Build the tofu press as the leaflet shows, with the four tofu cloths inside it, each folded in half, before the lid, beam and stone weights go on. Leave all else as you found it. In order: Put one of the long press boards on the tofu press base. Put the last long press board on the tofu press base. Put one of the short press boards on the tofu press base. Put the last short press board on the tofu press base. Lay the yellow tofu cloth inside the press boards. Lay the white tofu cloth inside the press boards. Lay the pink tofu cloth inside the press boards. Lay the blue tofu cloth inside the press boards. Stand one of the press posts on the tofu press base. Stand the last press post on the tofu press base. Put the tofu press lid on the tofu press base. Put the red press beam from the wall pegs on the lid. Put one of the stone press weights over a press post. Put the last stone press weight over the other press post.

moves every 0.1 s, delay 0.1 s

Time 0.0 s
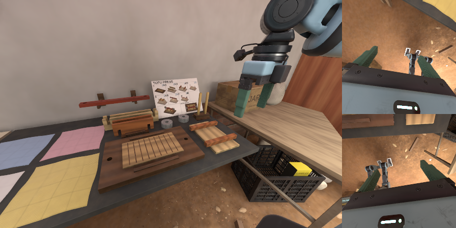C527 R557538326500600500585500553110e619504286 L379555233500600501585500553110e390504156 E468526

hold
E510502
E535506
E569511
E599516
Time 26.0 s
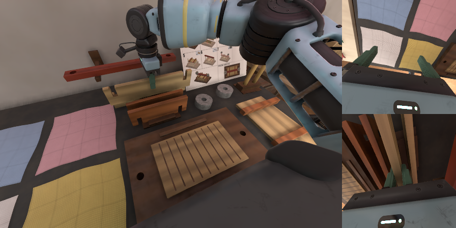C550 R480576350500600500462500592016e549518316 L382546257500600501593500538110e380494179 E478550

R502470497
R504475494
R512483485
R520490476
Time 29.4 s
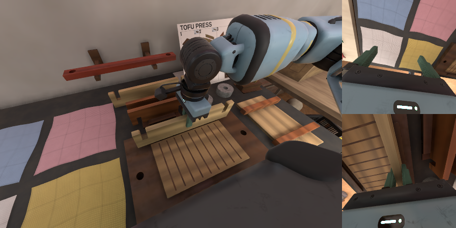C550 R514585308499600500462499592016e591522315 L383545257500600501593500538110e380494179 E478550

R501506500
R501503500
R501502499
R501501499
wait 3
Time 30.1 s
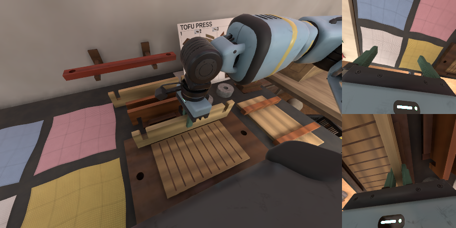C550 R514585308499600500462500592016e591522314 L383545257500600501593500538110e380494179 E478550

R501499499
R501498499
hold
R499499500
R499501500
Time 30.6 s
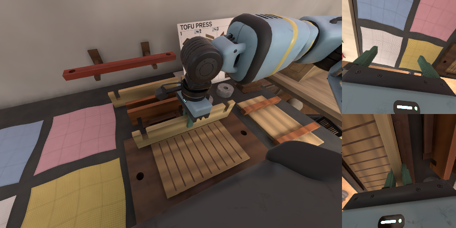C550 R514584307500600499462500593016e591522314 L383545257500600501593500538110e380494179 E478550

R500502500
R500502500
R500502500
R500501500
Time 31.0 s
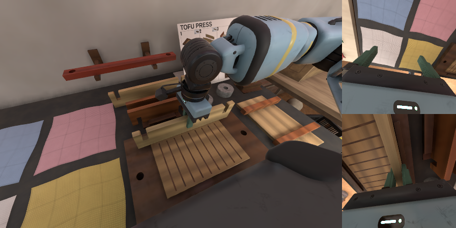C550 R514585307499600500462500593016e591522314 L383545257500600501593500538110e380494179 E478550

hold
hold
R500501500
R500503500
R500503500
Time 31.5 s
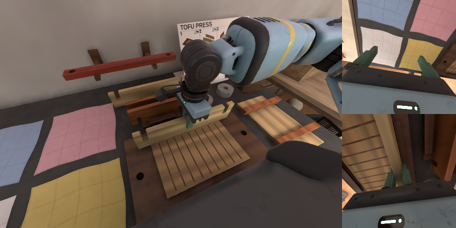C550 R514586307500600500462500592016e591523315 L383545257500600501593500538110e380494179 E478550

R500503500
hold
hold
R500503500500500500524
hold
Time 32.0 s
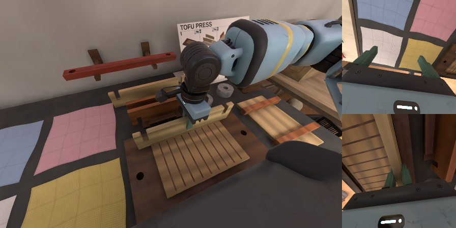C550 R514587308500600500462500592016e591523315 L383545257500600501593500538110e380494179 E478550

hold
hold
hold
hold
R500494500
